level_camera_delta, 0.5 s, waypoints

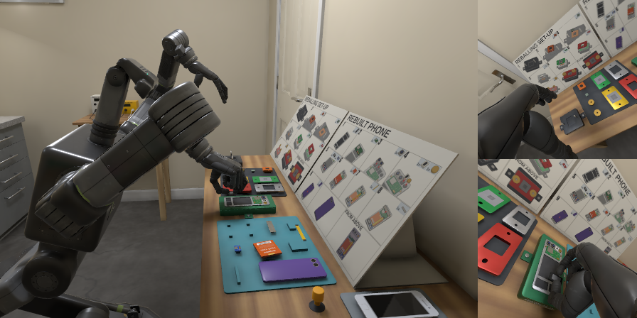R -20 375 806, 12 99 -8, 99 -13 -5, 3, tips 18 34 106, 18 58 109, 7 44 64, -10 42 58, -21 41 52. L -111 148 1127, 0 100 0, -99 0 -13, 96, tips 15 12 123, 21 -106 124, 4 -106 125, -13 -107 122, -28 -104 102. Base. Camera 419, 0 31 95, 100 0 0

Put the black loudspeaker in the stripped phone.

R493517510499488499498t501503498i501497498m500500501r500500500l500500500 L500500500500500500500 B500500500
